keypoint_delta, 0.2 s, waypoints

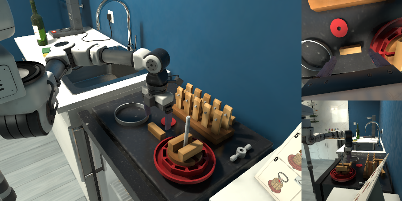R 22 492 647, 2 100 1, 64 -1 -77, 98. Base. Camera 568, 0 54 84, 100 0 0

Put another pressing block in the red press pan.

R499516504502500504491500495 B500499500
